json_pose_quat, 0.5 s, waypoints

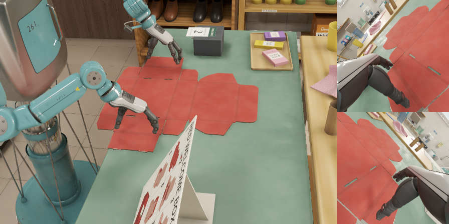R 488 -205 898, -6 0 -100, 99 12 -6, 96, tips 15 -12 123, 21 106 124, 4 106 126. L 486 199 897, -6 1 -100, -99 10 6, 96, tips 15 12 123, 21 -106 124, 4 -105 126. Base. Camera 836 -1095 1690, -21 76 -62, 98 20 -7
{"right": {"position": [0.488, -0.205, 0.898], "rotation": [0.020, -0.664, -0.747, 0.021], "gripper": 0.096, "thumb": [0.015, -0.012, 0.123], "index": [0.021, 0.106, 0.124], "middle": [0.004, 0.106, 0.126]}, "left": {"position": [0.486, 0.199, 0.897], "rotation": [0.021, 0.671, -0.741, -0.025], "gripper": 0.096, "thumb": [0.015, 0.012, 0.123], "index": [0.021, -0.106, 0.124], "middle": [0.004, -0.105, 0.126]}, "base": [0.000, 0.000, 0.000]}

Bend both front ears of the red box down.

{"right": {"position": [0.427, -0.132, 0.892], "rotation": [0.017, -0.490, -0.871, 0.029], "middle": [0.004, 0.107, 0.125]}, "left": {"position": [0.424, 0.127, 0.891], "rotation": [0.018, 0.494, -0.868, -0.032], "middle": [0.004, -0.106, 0.126]}}
